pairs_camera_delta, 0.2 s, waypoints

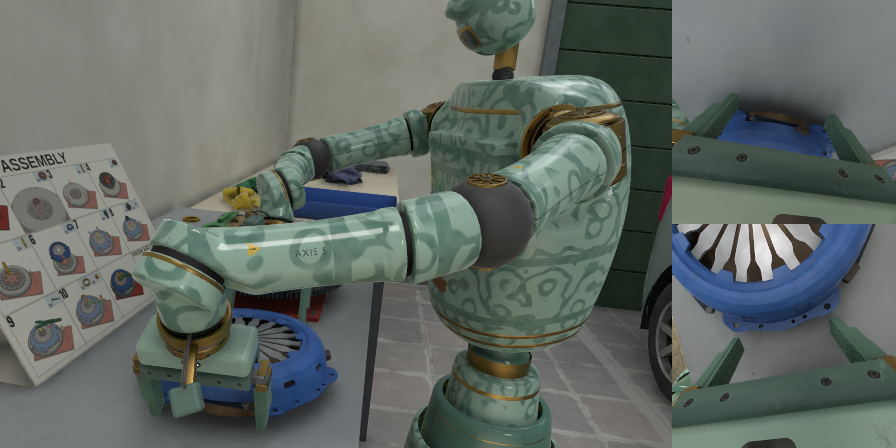R -115 147 866, -10 98 -17, -99 -9 7, 110. L -142 207 597, -5 81 59, -99 -11 7, 110. Base. Camera 386, 9 -97 -23

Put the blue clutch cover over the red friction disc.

R: position x=-1 y=+9 z=-1 rotation rx=+0.0 ry=+0.0 rz=+0.1 | L: position x=+0 y=+7 z=+5 rotation rx=+0.0 ry=+0.0 rz=+0.0 | base forward=+0 left=+0 turn_left=+0.0
